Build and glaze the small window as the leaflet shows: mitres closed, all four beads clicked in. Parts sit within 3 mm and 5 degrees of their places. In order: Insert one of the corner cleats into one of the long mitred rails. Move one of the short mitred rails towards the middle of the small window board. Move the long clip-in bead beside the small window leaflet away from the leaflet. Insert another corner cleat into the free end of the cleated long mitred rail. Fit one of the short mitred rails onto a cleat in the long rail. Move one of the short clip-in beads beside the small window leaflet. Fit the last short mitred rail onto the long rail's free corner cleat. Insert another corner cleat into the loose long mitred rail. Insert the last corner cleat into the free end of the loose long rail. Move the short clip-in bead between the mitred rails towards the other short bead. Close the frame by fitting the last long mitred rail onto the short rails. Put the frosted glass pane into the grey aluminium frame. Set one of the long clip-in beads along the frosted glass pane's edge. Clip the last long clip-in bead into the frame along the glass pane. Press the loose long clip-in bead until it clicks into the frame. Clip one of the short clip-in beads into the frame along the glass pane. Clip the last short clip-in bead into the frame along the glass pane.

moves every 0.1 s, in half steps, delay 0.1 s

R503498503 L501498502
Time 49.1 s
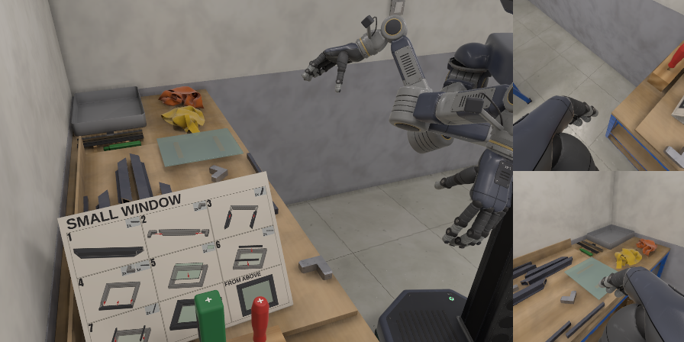C531 R547601543451579463429489569096t515488623i521606624m504606625r487607622l472604602e617624503 L588617409458582538510462592096t515512623i521394624m504394625r487393622l472396602e592596480

hold
R501492504500500503500
R500484506501498507500e491502508 L504498502
R498474507503496510500e485506513
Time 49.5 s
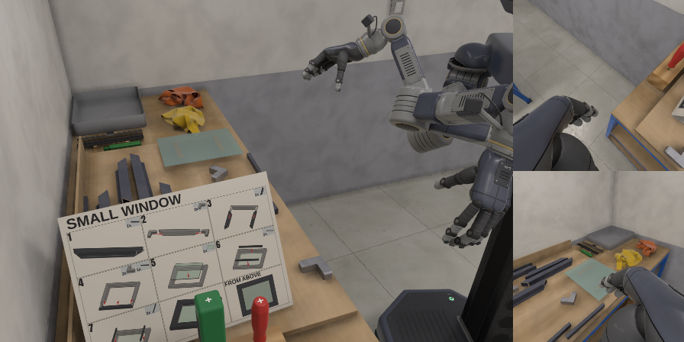C531 R546600543450578463429488569096t515488623i521606624m504606625r487607622l472604602e616623504 L588617409458582538509462592096t515512623i521394624m504394625r487393622l472396602e592596480

R495464509504496515500e478500521
R495454512505494519500e474502525
R496444511508494522500e470502530
R497436513511492525500e466502537
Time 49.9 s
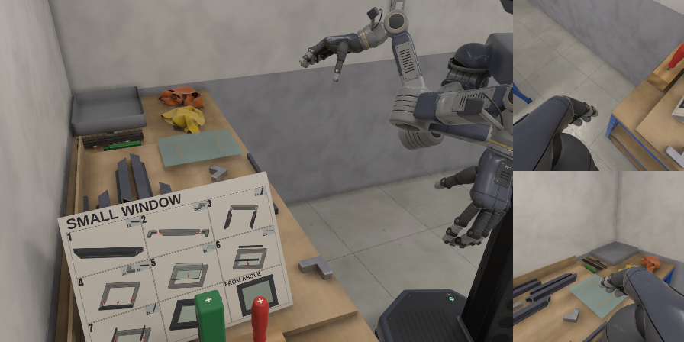C531 R545591545443573464428477566096t515488623i521606624m504606625r487607622l472604602e612624508 L588617409458582538509462592096t515512623i521394624m504394625r487393622l472396602e592596480

R501430510515490527500e464502541
R505424509517488530500e460502549
R508422504521488532500e459504557
R513424500526486531500e457506567
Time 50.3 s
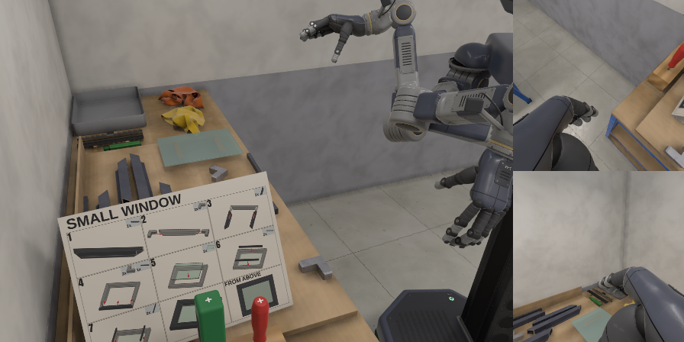C531 R544574547431564467431454556096t515488623i521606624m504606625r487607622l472604602e603624516 L588617409458582538509462592096t515512623i521394624m504394625r487393622l472396602e592596480

R516428492533484530500e459502573
R520434486537484529500e463500578
R521442485542484528500e465502589
R519454489546484524500e469502597
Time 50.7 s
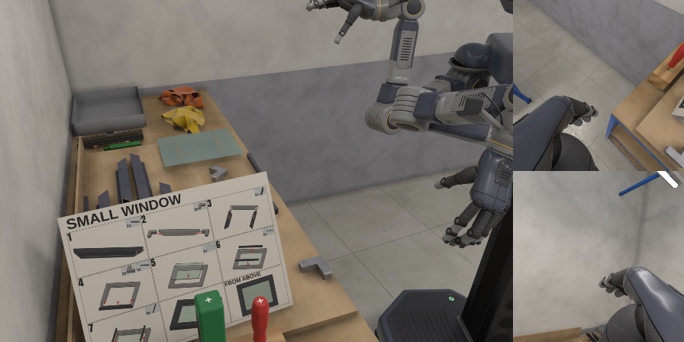C531 R547559545421555474439427532096t515488623i521606624m504606625r487607622l472604602e594624532 L588617409458582538510462592096t515512623i521394624m504394625r487393622l472396602e592596480

R517466496549486521500e476502599
R514474504551490520500e484500602
R512484508551492517500e492500609
R512494511551492514500e501498614
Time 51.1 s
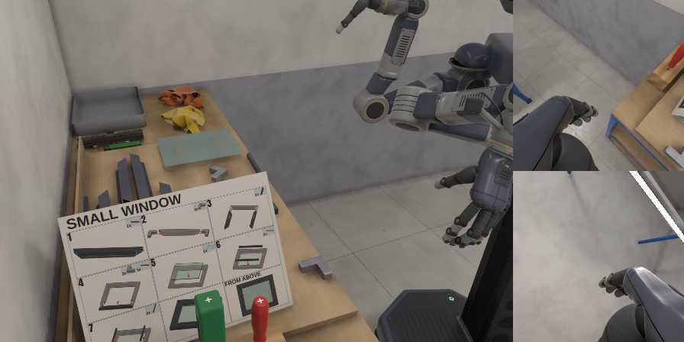C531 R549552545414549488451413496096t515488623i521606624m504606625r487607622l472604602e588623554 L588617409458582538510462592096t515512623i521394624m504394625r487393622l472396602e592596480

R509506511553492510500e510498614
R507520512554492505500e520498614
R504534515552492500500e531496612
R503544516550492494500e541496614
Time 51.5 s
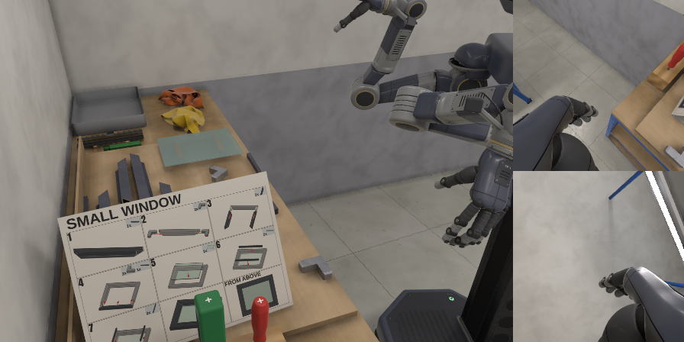C531 R550556548411546504458422454096t515488623i521606624m504606625r487607622l472604602e591622586 L588617409458582538510462592096t515512623i521394624m504394625r487393622l472396602e592596480

R502556522549490490500e550496607
R505566527545490486500e559498602
R506576532541490481500e567496595
R510580536536490478500e573496587
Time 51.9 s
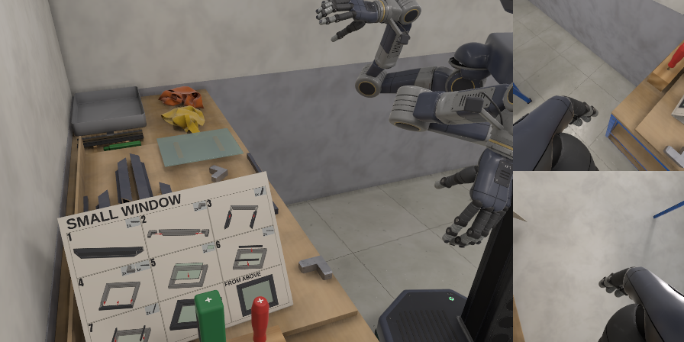C531 R551569553414550515456445429096t515488623i521606624m504606625r487607622l472604602e600621603 L588617409458582538510462592096t515512623i521394624m504394625r487393622l472396602e592596480

R515582540531488474500e578494578
R520584543527488473500e582496570
R527584545520490471500e587496563
R533580546514492470500e590490555
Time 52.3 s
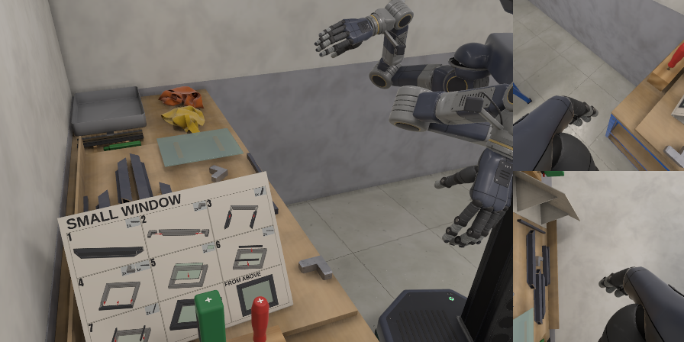C531 R554588563424561521454472416096t515488623i521606624m504606625r487607622l472604602e617620622 L588617409458582538510462592096t515512623i521394624m504394625r487393622l472396602e592596480

R536574543510492471500e587492545
R541572539505492472500e584494534
R544566537500494472500e580494527
R544556534497496474500e578492521 L502500499
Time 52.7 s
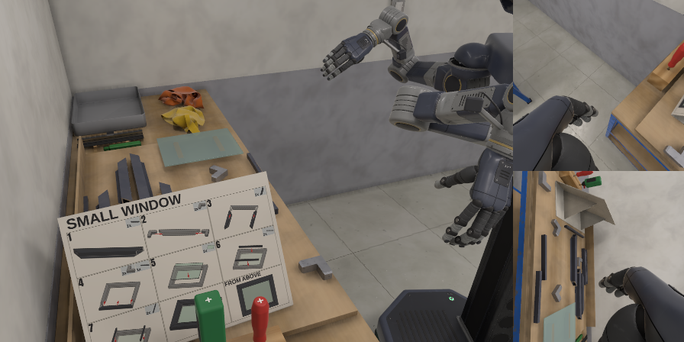C531 R564607574439576521455488411096t515488623i521606624m504606625r487607622l472604602e641618634 L588617409458582538510462592096t515512623i521394624m504394625r487393622l472396602e592596480

R543548529495496478500e577494517
R542542525492496481500e571494511
R539534522490498485500e564492504
R537526519491500486500e558496504
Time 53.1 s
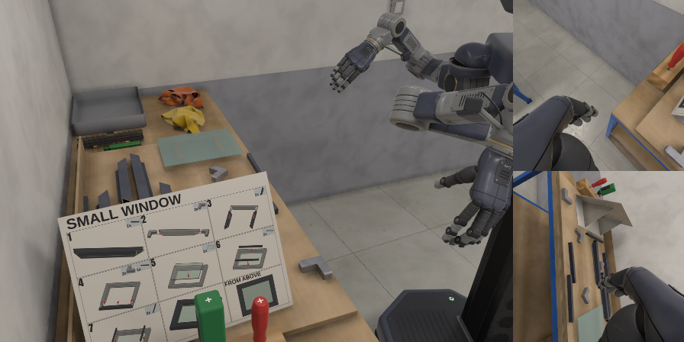C531 R572617579449585516456490411096t515488623i521606624m504606625r487607622l472604602e654617636 L588617409458582538509462592096t515512623i521394624m504394625r487393622l472396602e592596480

R531520516491500489500e547496500
R526514512491500492500e540494498
R523512509492500494500e534496497
R519508507493500495500e526494497
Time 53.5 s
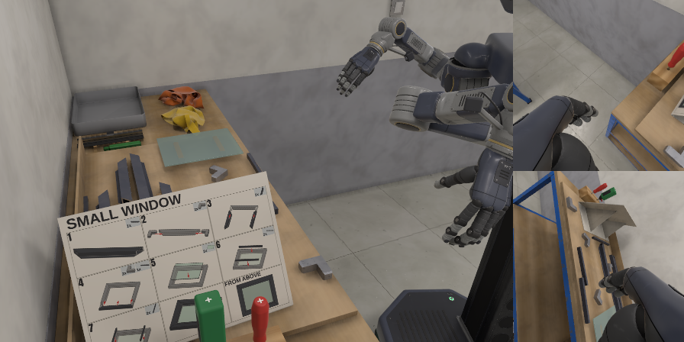C531 R578621583456589510455488412096t515488623i521606624m504606625r487607622l472604602e666616637 L588617409458582538509462592096t515512623i521394624m504394625r487393622l472396602e592596480

R514504504e520498499
R510502502499502498500e509496498
R506502500499500498500e504496499
R503500500e500500500
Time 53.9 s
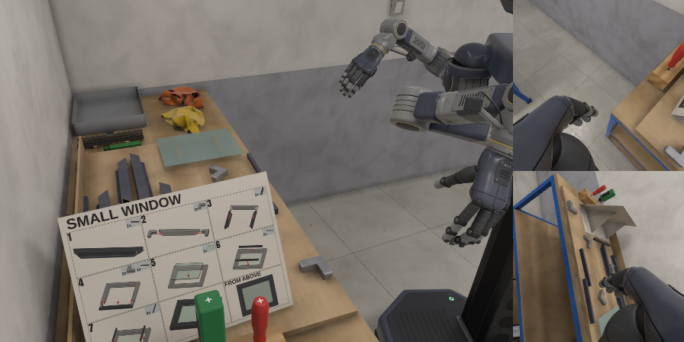C531 R581623584458590508454486412096t515488623i521606624m504606625r487607622l472604602e671615636 L588617409458582538509462592096t515512623i521394624m504394625r487393622l472396602e592596480

hold
hold
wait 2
R503498497
R505498496
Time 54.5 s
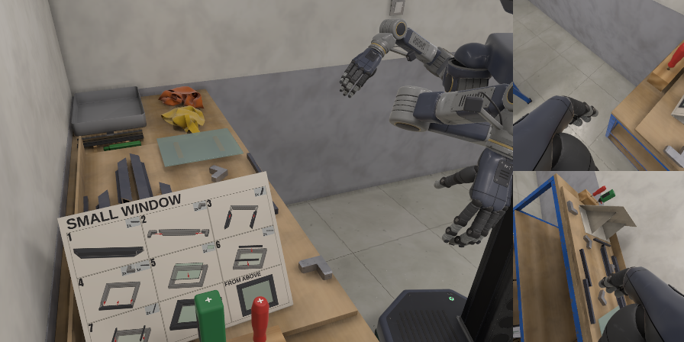C531 R581623584458590507455486412096t515488623i521606624m504606625r487607622l472604602e671616636 L588617409458582538509462592096t515512623i521394624m504394625r487393622l472396602e592596480

hold
hold
hold
L502498496498500501500
L501492492497500503500
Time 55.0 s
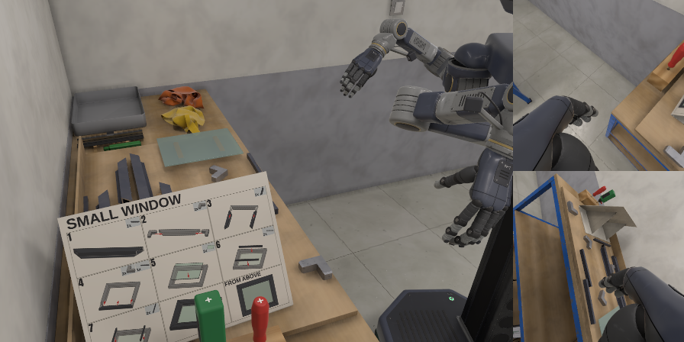C531 R581623584458590507455486412096t515488623i521606624m504606625r487607622l472604602e671616636 L588617409458582538510463592096t515512623i521394624m504394625r487393622l472396602e592596480

L500486487493500504500e496506493
L497478481487502506500e494512487
R503498497 L496470477484504508500e492514481
L494460471479504510500e491514476
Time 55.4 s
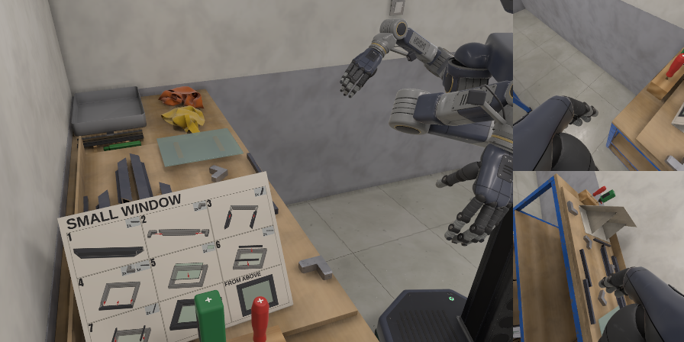C531 R581623584458590507455486412096t515488623i521606624m504606625r487607622l472604602e671615636 L587613406455584532512470595096t515512623i521394624m504394625r487393622l472396602e592597478

L496450467472504510500e490518472
L495442465468506511500e488522471
L493436467464508510500e489524465
L493430470460508508500e491524458
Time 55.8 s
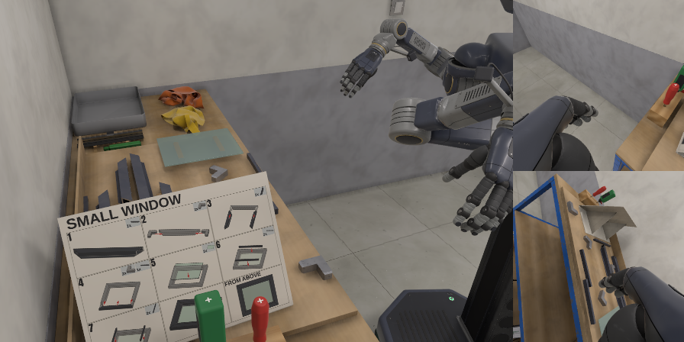C531 R581623584458590507455486412096t515488623i521606624m504606625r487607622l472604602e671615636 L585602398450586515517493598096t515512623i521394624m504394625r487393622l472396602e589601472

L491424474454510507500e491530452
L489420481450514506500e492534447
L485420489448518500500e494532443
L480422498442520493500e498536439
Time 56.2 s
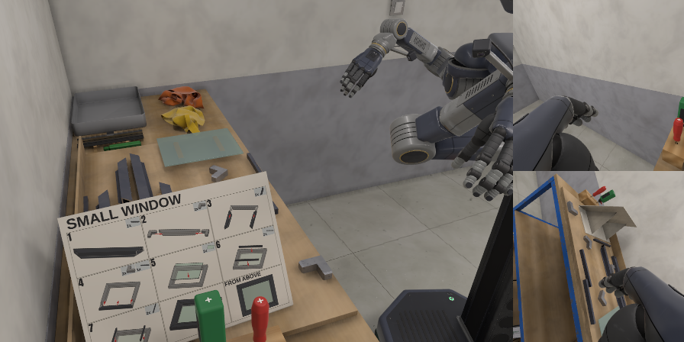C531 R581622584458590507455486412096t515488623i521606624m504606625r487607622l472604602e671615636 L582582392449585484528533590096t515512623i521394624m504394625r487393622l472396602e588608458

L474428509441520489500e503536438
L464438520441524482500e506540432
L456450529440526478500e512538430
L447466539440530475500e518538428
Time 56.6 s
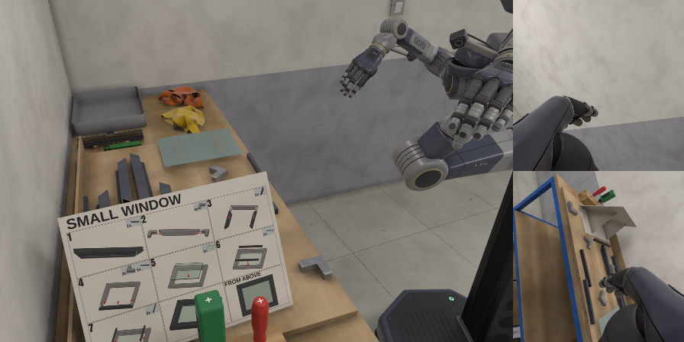C531 R581622584458590507455486412096t515488623i521606624m504606625r487607622l472604602e671615636 L575569394455579458546561565096t515512623i521394624m504394625r487393622l472396602e588614447

L439484551444534474500e522540430
L434500561451538476500e526534434
L433510566458540478500e527526438
L436516564462542477500e528516440
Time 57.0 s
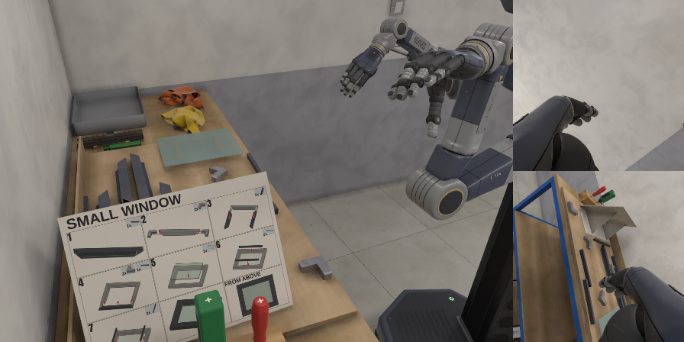C531 R581623583458590507455486412096t515488623i521606624m504606625r487607622l472604602e671615636 L559567407456566439573566518096t515512623i521394624m504394625r487393622l472396602e595623428

L440518556464544476500e531502437
L443520548467544473500e529496442
L450526540471542472500e532488442
L456534534475542474500e538486439
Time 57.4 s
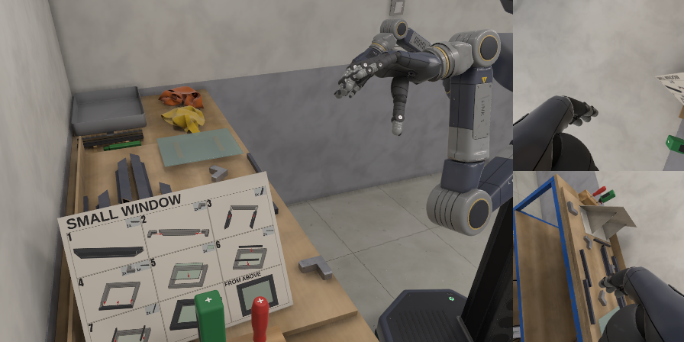C531 R581623583458590507455486412096t515488623i521606624m504606625r487607622l472604602e671616636 L547571417450560437584550481096t515512623i521394624m504394625r487393622l472396602e600623418

L462544526481542471500e541484443
L470554520487540469500e542482447
L479558515493536470500e546482446
L488562510497534471500e547482450
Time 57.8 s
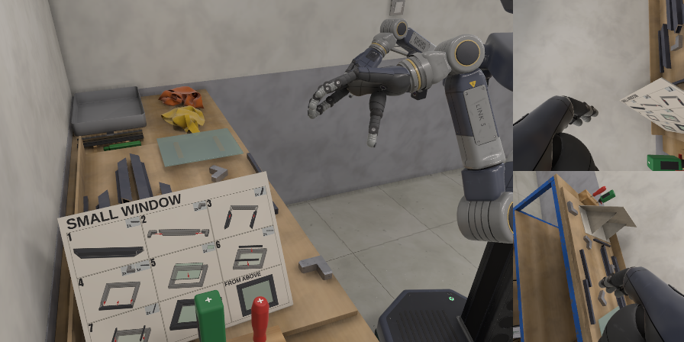C531 R581622583458590507455486412096t515488623i521606624m504606625r487607622l472604602e671615636 L538582423448564444583525451096t515512623i521394624m504394625r487393622l472396602e609619406

L495562504502532472500e548482457
L502560499511528473500e548482460
R503500500 L508560494515524474500e552482462
L514554488518520477500e550482466
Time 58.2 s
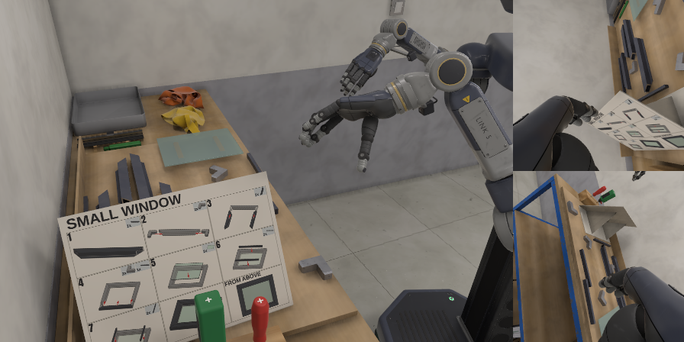C531 R581623583458590507455486412096t515488623i521606624m504606625r487607622l472604602e671616636 L537599424453579460573509433096t515512623i521394624m504394625r487393622l472396602e622614394

L518544487522516479500e548482470
L520542483523512481500e548484473
L519532482526508484500e548482476
L520526480525506487500e543486480
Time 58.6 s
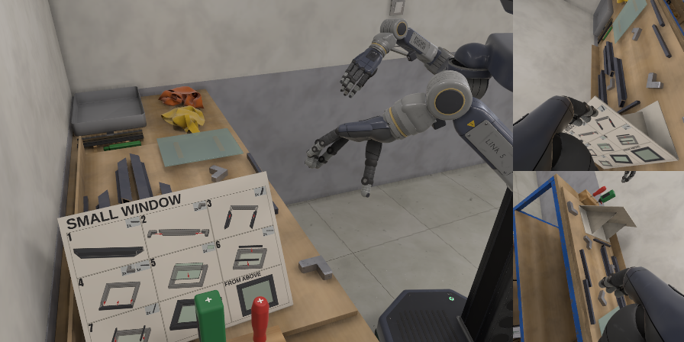C531 R581622583458590507455486412096t515488623i521606624m504606625r487607622l472604602e671616636 L541607421461589476568510428096t515512623i521394624m504394625r487393622l472396602e631610389

Re500496500 L520520478525504489500e541486484
L519516476526500491500e542486485
L516510476526498494500e535490489
L515504477523498496500e529490491
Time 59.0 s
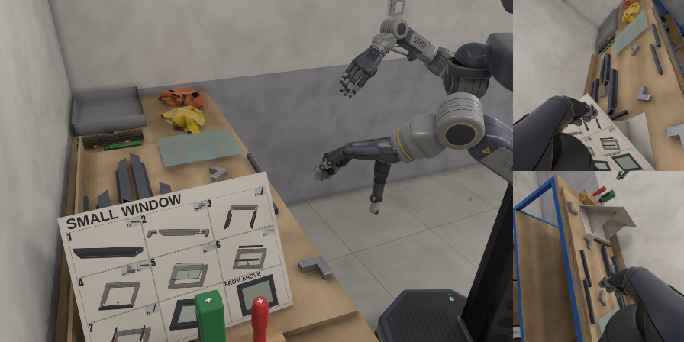C531 R581622583458590507455486412096t515488623i521606624m504606625r487607622l472604602e672615636 L545612417468595496568520430096t515512623i521394624m504394625r487393622l472396602e641607385

L514502476520496496500e530490493
L512502477519496497500e529490494
L512500480517496499500e525492495
L509498482513496500500e516492497
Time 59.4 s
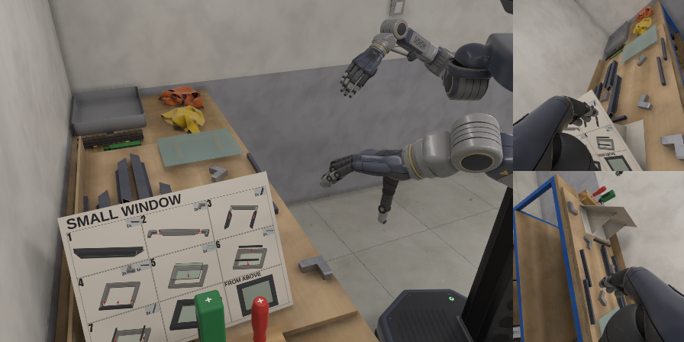C531 R581622583458590507455486412096t515488623i521606624m504606625r487607622l472604602e672615636 L547613413470595510570529435096t515512623i521394624m504394625r487393622l472396602e648605383

L507498484510494499500e516496497
L507498489507496499500e512498498
L505498493506498500500e507496499
hold
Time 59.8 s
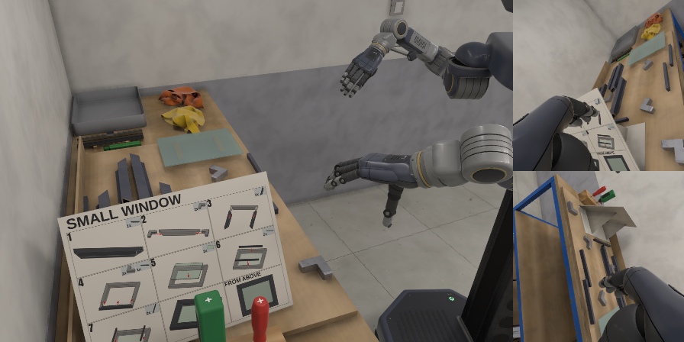C531 R581622583458590507455486412096t515488623i521606624m504606625r487607622l472604602e672615636 L549613410469594516572534440096t515512623i521394624m504394625r487393622l472396602e652604383

L503498500
hold
L503498500
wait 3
L504498502
hold
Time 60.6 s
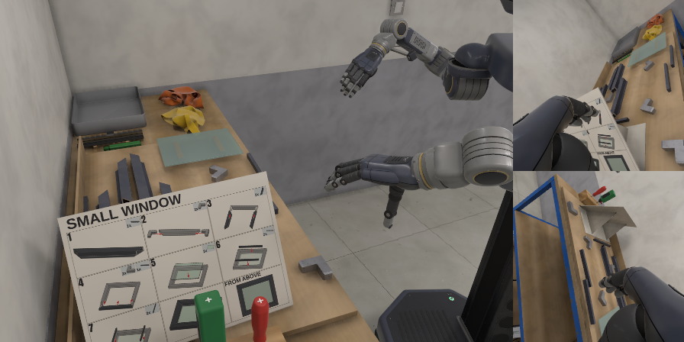C531 R581622583458590507455486412096t515488623i521606624m504606625r487607622l472604602e672615636 L549613409469594516573534440096t515512623i521394624m504394625r487393622l472396602e652604383

hold
L503498500
Re484522500
Re462550498
Re448564494
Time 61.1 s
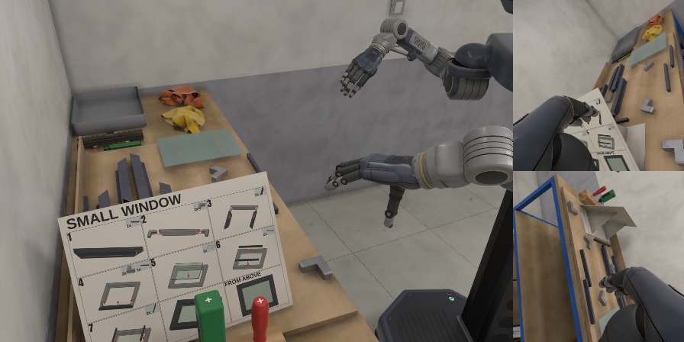C531 R581622583458590508455486412096t515488623i521606624m504606625r487607622l472604602e670617636 L549612410469594516573534440096t515512623i521394624m504394625r487393622l472396602e652603383

Re444564489
Re443560485
Re442556481
Re459536485
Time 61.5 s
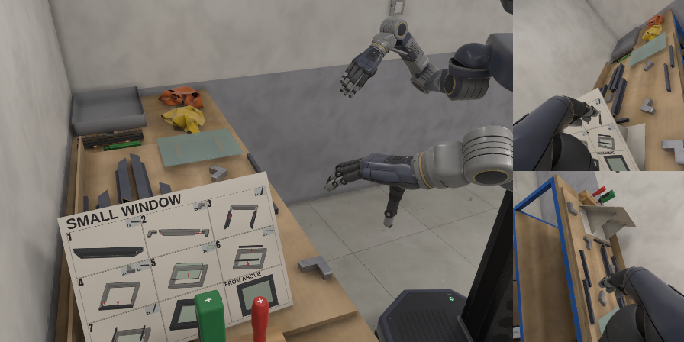C531 R581622584458590507455486412096t515488623i521606624m504606625r487607622l472604602e659631634 L549612410469594516573534440096t515512623i521394624m504394625r487393622l472396602e652604383

hold
hold
hold
Le490522501
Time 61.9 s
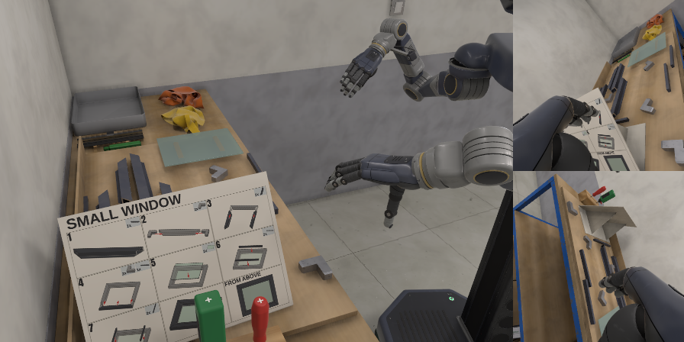C531 R581622583458590507455486412096t515488623i521606624m504606625r487607622l472604602e654636632 L549612410469594516573534440096t515512623i521394624m504394625r487393622l472396602e652604383

Le474546501
Le468552506
Le466556510
Le462554514
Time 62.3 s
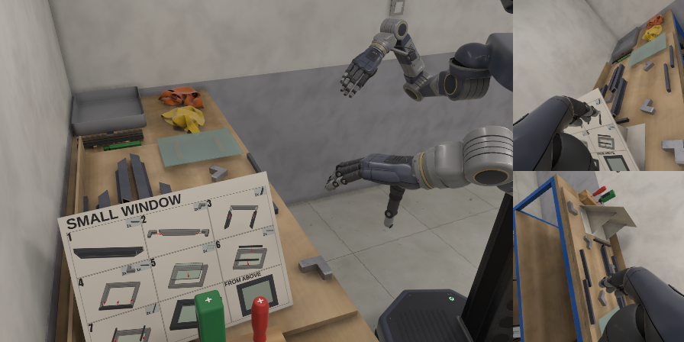C531 R581622583458590507455486412096t515488623i521606624m504606625r487607622l472604602e654636632 L549612410469594516572534440096t515512623i521394624m504394625r487393622l472396602e648611383

Le462548516
Le464540517
hold
hold
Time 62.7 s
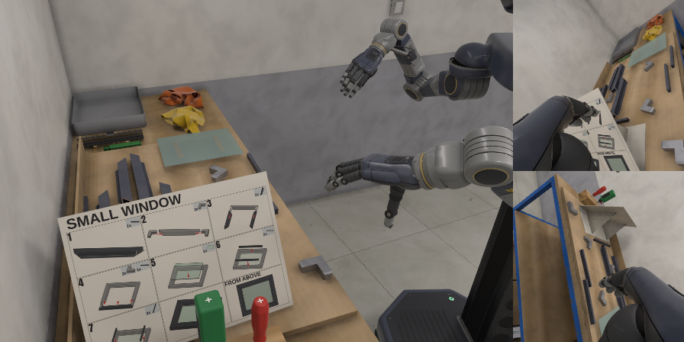C531 R581622583458590507455486412096t515488623i521606624m504606625r487607622l472604602e654636632 L549612410469594516572534440096t515512623i521394624m504394625r487393622l472396602e641622386

hold
hold
B501499501
B506496505
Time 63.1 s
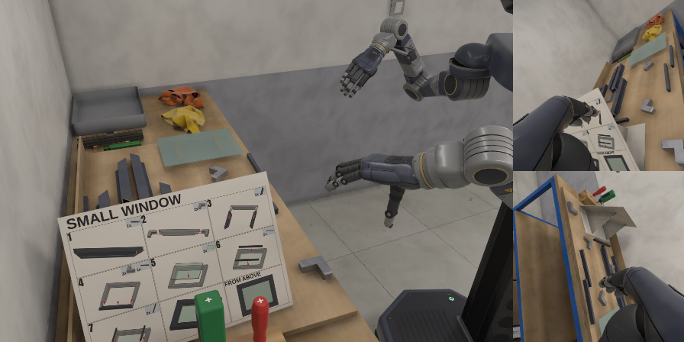C531 R581622583458590507455486412096t515488623i521606624m504606625r487607622l472604602e654636632 L549612410469594516573534440096t515512623i521394624m504394625r487393622l472396602e640623387

B515492512
B524487519
B532482525
B539478531
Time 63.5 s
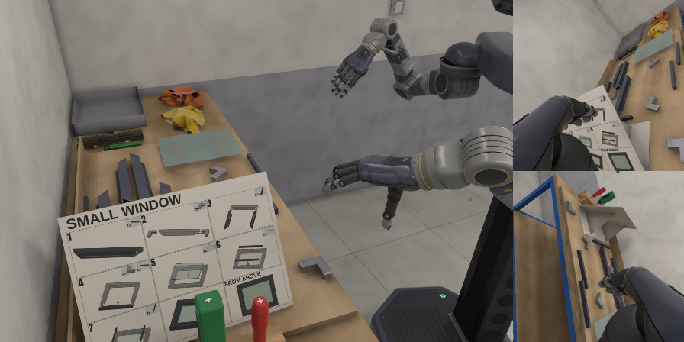C531 R571622583457590506459486410096t515488623i521606624m504606625r487607622l472604602e644636634 L546612408468594515575534444096t515512623i521394624m504394625r487393622l472396602e638623388

B545475536
B550473540
B555471543
B557470545
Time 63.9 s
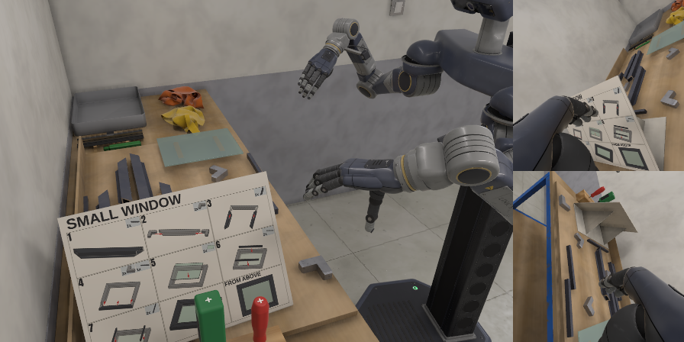C531 R541622581457590501469486406096t515488623i521606624m504606625r487607622l472604602e610636639 L537612404467594511581534452096t515512623i521394624m504394625r487393622l472396602e632623395

B558469546
B558469546
B557470545
B554471543
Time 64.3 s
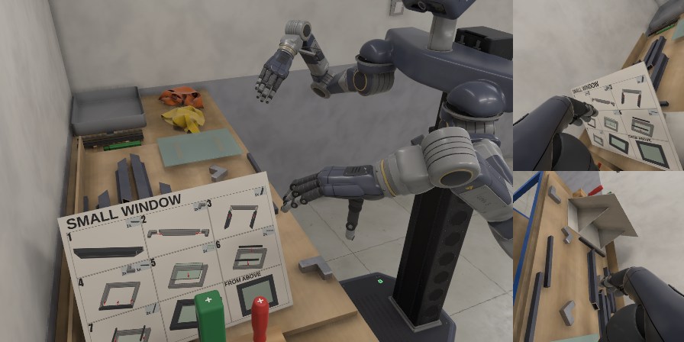C531 R506623573458590494483486402096t515488623i521606624m504606625r487607622l472604602e566636641 L527612397466594506587534464096t515512623i521394624m504394625r487393622l472396602e622623401

B550473540
B544476536
B538479530
B530483524
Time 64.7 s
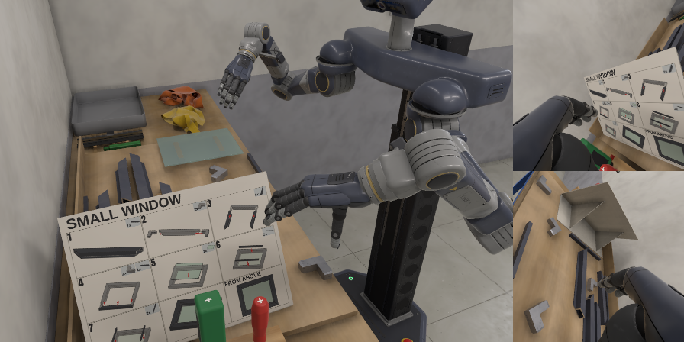C531 R478623562459591489495486401096t515488623i521606624m504606625r487607622l472604602e528636636 L519613390466594502591534475096t515512623i521394624m504394625r487393622l472396602e614623406

B522488518
B514492511
hold
hold
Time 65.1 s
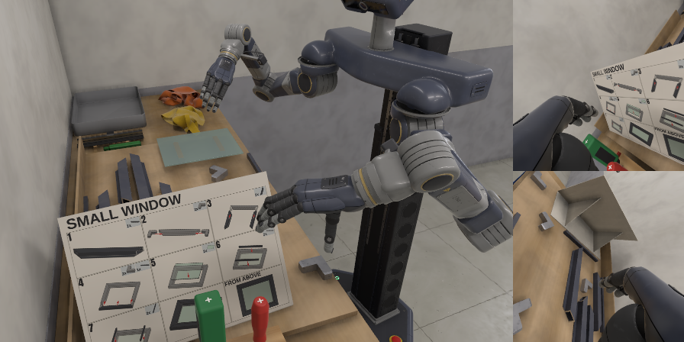C531 R467623557459590488499486401096t515488623i521606624m504606625r487607622l472604602e511636633 L517612387465594500592534479096t515512623i521394624m504394625r487393622l472396602e609623408

hold
hold
hold
hold
